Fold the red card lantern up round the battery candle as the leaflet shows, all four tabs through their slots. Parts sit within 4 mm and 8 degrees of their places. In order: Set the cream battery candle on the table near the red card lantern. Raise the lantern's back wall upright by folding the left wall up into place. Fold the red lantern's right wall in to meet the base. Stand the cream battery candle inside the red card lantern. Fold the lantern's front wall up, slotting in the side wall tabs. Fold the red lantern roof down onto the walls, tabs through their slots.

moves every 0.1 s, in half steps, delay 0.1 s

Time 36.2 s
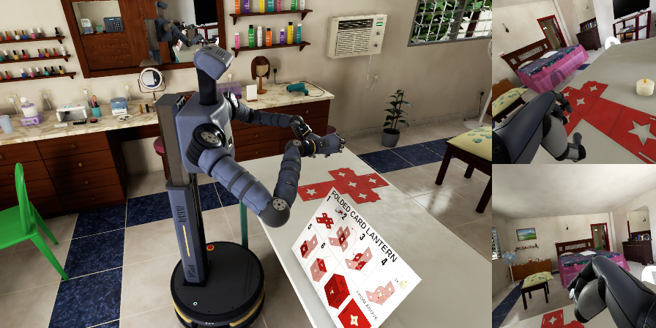C532 R596655539556551565580446473000t521544580i518546624m506544574r490540566l478539559e523660440 L595701594509595470408520534025t516481607i516425608m506456573r490460565l479461558e506668664

R528610556461482491500e520518539 L552508515517540494500t500503500i500497500r500500502
R526610557461482491500e522518545 L544508510517540494500t500504500
R524608553461482491500e524514549 L536506508516540495500i500500499
R524598549461482491500e524508549 L530508507516538495500
R522586543464484492500e524504549 L530514507515534493500
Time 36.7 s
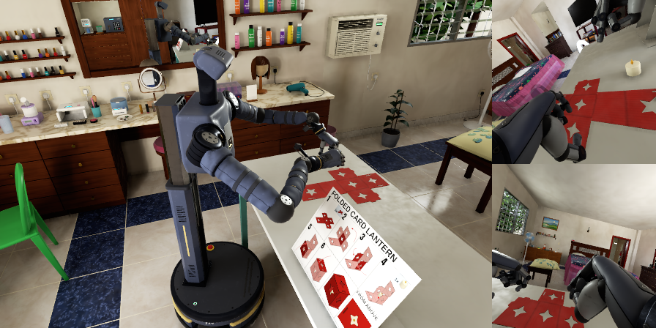C532 R602686554551568553576435509000t521544580i518546624m506544574r490540566l478539559e529664453 L607703597504598481428516567027t516483607i516424608m506457574r490460566l478461560e519667657

R518574536470486493500e521502544 L534524509511526495500
R513564532474488493500e517502539 L537534510508516497500
R513562527481490496500e511512540 L532544510506512498500
R513566527486494497500e504522544 L526548507503512498500
R513570527486494497500 L520550506505512497500
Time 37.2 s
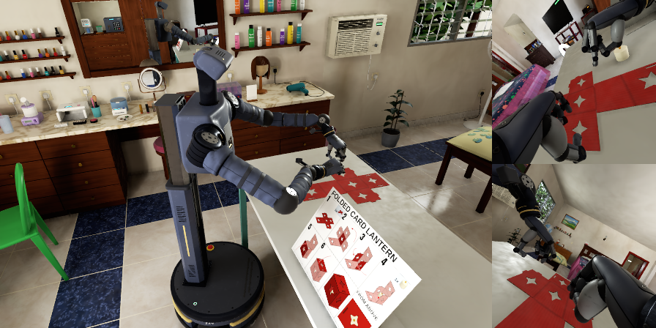C532 R607705563550576541569436533000t521544580i518546624m506544574r490540566l478539559e533667465 L616712600504599489443511581027t516483607i516424608m506457574r490460566l478461560e528669648

R511566529486494497500 L518548505506512498500
R509556522486494497500 L514542503506510498500
R508544516489494498500 L511530502503508498500
R504524507493496497500 L506516501
R499508503
